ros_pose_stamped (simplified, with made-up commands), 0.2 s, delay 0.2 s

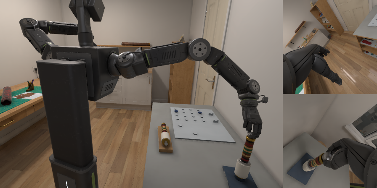R 154 -756 253, 0 0 -100, -98 -19 0, 20, tips 13 22 104, 20 56 106, 5 54 105, -8 36 47, -18 35 43. L 444 264 513, 0 0 -100, -100 0 0, 81, tips 13 10 103, 18 -89 104, 3 -89 105, -11 -90 102, -24 -88 86. Base. Camera -583 -546 626, 88 36 -31, 38 -92 2
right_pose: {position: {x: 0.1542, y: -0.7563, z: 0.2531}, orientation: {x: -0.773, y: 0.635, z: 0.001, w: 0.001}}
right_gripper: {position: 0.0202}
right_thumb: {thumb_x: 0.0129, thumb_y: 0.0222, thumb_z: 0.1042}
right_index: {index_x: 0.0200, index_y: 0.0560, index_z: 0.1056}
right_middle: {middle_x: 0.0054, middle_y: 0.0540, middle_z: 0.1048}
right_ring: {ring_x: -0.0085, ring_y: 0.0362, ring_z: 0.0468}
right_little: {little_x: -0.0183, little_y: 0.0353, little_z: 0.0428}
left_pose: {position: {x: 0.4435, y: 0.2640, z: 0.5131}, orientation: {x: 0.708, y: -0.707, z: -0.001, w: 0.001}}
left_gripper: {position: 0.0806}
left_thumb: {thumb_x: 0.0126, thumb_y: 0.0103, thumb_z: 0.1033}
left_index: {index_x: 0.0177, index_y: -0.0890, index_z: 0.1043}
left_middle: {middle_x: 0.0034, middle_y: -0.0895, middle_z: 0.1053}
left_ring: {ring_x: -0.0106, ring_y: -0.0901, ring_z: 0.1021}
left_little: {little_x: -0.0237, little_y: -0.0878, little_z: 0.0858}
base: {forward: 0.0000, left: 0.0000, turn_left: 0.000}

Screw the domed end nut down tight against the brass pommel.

right_pose: {position: {x: 0.1543, y: -0.7576, z: 0.2536}, orientation: {x: -0.916, y: 0.401, z: 0.000, w: -0.003}}
right_gripper: {position: 0.0258}
right_thumb: {thumb_x: 0.0130, thumb_y: 0.0193, thumb_z: 0.1044}
right_index: {index_x: 0.0199, index_y: 0.0586, index_z: 0.1056}
right_middle: {middle_x: 0.0054, middle_y: 0.0575, middle_z: 0.1044}
right_ring: {ring_x: -0.0089, ring_y: 0.0356, ring_z: 0.0472}
right_little: {little_x: -0.0179, little_y: 0.0348, little_z: 0.0429}
left_pose: {position: {x: 0.4434, y: 0.2640, z: 0.5131}, orientation: {x: 0.708, y: -0.707, z: -0.001, w: 0.001}}
